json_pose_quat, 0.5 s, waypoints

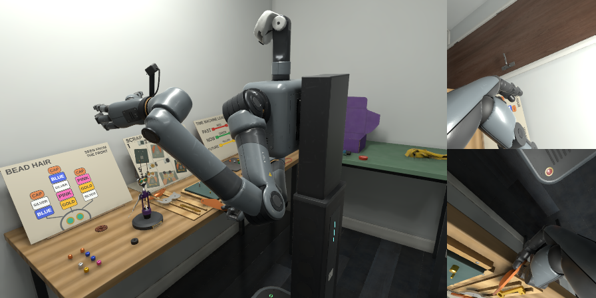R 256 93 810, 96 27 -2, -7 20 -98, 0, tips 11 46 120, 24 49 123, 6 44 71, -13 40 63. L 283 492 1298, 88 -46 9, -47 -82 33, 96, tips 17 13 122, 29 -106 123, 6 -107 125, -18 -107 121. Base. Camera -427 908 1378, 61 -74 -28, -78 -63 -4
{"right": {"position": [0.256, 0.093, 0.810], "rotation": [0.599, -0.519, 0.490, -0.363], "gripper": 0.000, "thumb": [0.011, 0.046, 0.120], "index": [0.024, 0.049, 0.123], "middle": [0.006, 0.044, 0.071], "ring": [-0.013, 0.040, 0.063]}, "left": {"position": [0.283, 0.492, 1.298], "rotation": [0.295, 0.672, -0.049, 0.678], "gripper": 0.096, "thumb": [0.017, 0.013, 0.122], "index": [0.029, -0.106, 0.123], "middle": [0.006, -0.107, 0.125], "ring": [-0.018, -0.107, 0.121]}, "base": [0.000, 0.000, 0.000]}

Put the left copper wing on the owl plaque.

{"right": {"position": [0.262, 0.093, 0.836], "thumb": [0.021, 0.066, 0.110], "index": [0.022, 0.029, 0.112], "middle": [0.006, 0.044, 0.067], "ring": [-0.013, 0.041, 0.058]}, "left": {"position": [0.283, 0.492, 1.299]}}
